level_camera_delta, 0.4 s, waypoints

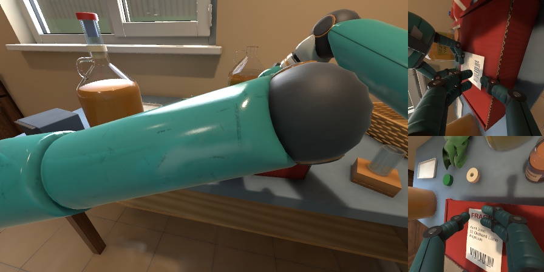R 113 182 419, -48 79 38, 86 51 2, 19, tips 0 -20 145, 12 18 147, -12 15 144. L 101 180 304, 11 56 82, -4 83 -56, 13, tips 0 16 145, 12 -14 147, -12 -14 146. Base. Head 12 32. Camera 287, 0 53 85, 100 0 0

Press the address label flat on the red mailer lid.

R503519499498500500522t500500500i500500500m500545504 L501501500501500500501t500501501i500500500m500501500 B500500500
